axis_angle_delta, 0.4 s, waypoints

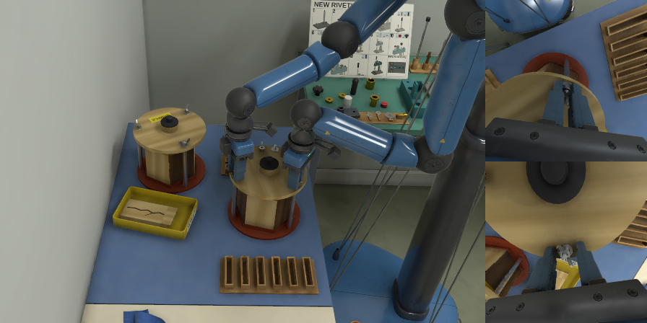R 540 178 186, 1 0 -100, -49 87 0, 32. L 380 195 185, 0 -1 -100, 40 92 -1, 13. Base. Camera 448 1275 1149, 5 -76 -64, -99 -11 5

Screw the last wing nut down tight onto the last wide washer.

right position: 0.0 0.0 0.9; rotation: 0.05 0.02 1.00 2.8
left position: -0.1 0.1 0.0; rotation: 0.79 0.26 0.55 0.8; gripper: 0.0
base: 0.0 0.0 0.0
